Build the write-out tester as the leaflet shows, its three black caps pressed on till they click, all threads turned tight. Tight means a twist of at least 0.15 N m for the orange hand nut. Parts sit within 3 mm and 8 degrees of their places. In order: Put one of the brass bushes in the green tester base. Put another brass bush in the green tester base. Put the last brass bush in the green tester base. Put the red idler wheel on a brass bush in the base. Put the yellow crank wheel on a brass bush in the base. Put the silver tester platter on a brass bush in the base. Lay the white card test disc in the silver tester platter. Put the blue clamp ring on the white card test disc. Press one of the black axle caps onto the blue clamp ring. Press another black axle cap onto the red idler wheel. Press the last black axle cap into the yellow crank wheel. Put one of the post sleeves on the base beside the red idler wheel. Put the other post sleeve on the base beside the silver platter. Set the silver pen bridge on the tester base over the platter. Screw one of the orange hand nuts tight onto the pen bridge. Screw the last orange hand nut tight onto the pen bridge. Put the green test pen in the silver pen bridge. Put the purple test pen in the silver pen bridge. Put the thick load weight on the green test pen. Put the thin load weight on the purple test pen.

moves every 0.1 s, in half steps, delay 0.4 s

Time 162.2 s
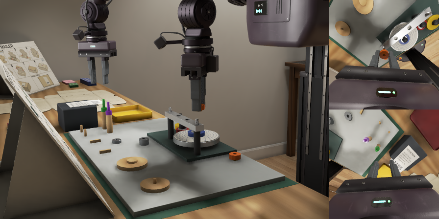C513 R447549552500600500406500535032e495458605 L517553470500600500535500594026e569459423

hold
hold
hold
hold
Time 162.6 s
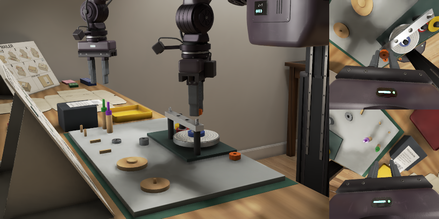C513 R447549552500600500406500535032e495458605 L517556470500600500535500594026e567460424

hold
hold
hold
hold
L504500498
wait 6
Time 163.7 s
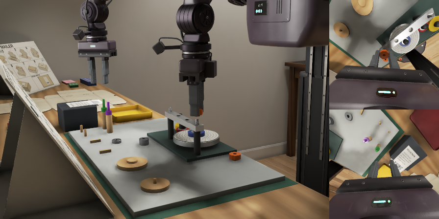C513 R447549552500600500406500535032e495458605 L517556470500600500535500594026e568460423

hold
L502500498
L502504498
L502508500
L502510500
L504510500
L504510500
L502510500
L502510500
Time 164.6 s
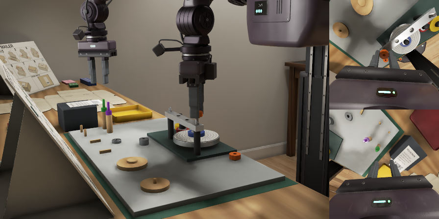C513 R447549552500600500406500535032e495458605 L517558470500600500535500594026e567461423

L502508498
L502498500
hold
hold
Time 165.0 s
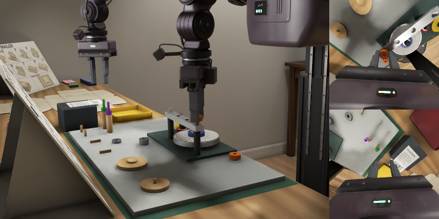C513 R447549552500600500406500535032e495458605 L517560470500600500535500594026e567462423

hold
hold
hold
L502498498502548500500
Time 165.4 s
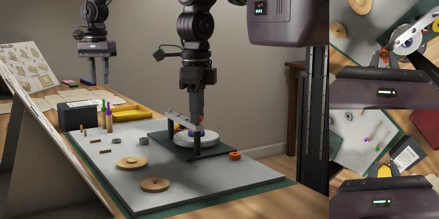C513 R447549552500600500406500535032e495458605 L517560470500600500535500594026e567463423

L502498498502596500500
L502498498500610500500e495478510
L502498500500610500500
L502498500500610500500e495474512
L502498500500612500500
L502498500500612500500
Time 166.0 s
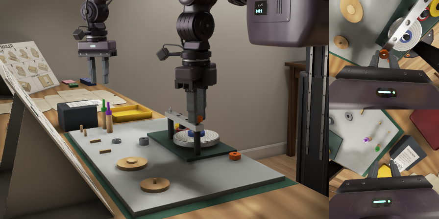C513 R447549552500600500406500535032e495458605 L517560470500600500574500567026e567460424

L502498500502612500500e495478514
L502498500500610500500
L502498500500610500500e496494506
L502498498500612500500
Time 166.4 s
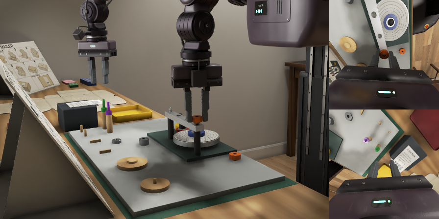C513 R447549552500600500406500535032e495458605 L517561470500600500599500488026e566455427

L502498498500612502500e498504500
L502498498500610502500
L502498498500610500500e498506498
L502498500500612500500
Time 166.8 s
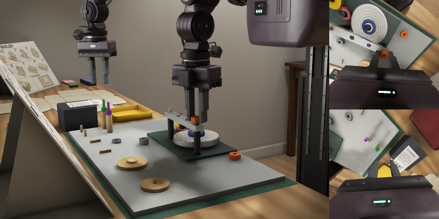C513 R447549552500600500406500535032e495458605 L517561470501600500556500417026e565451429

L502498500500612500500e498502500
L502498500500612500500
L502498498502610500500e498502502
L502498498500610500500e500506496
